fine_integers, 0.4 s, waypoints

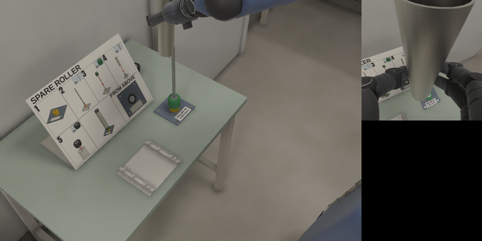R 798 215 466, 75 -5 -66, -12 -99 -6, 41, tips 0 -32 176, 15 31 178, -15 33 178. Base. Camera -37 702 1170, 53 -34 -77, -54 -84 0
79764,21475,46603,-28499,2099,-12881,4113,0,-3178,17587,1517,3106,17765,-1517,3263,17775,0,0,0

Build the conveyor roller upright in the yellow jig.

82252,17618,47880,-28721,1431,-13859,2624,0,-132,16394,1517,795,17059,-1517,755,16974,-1,1,3
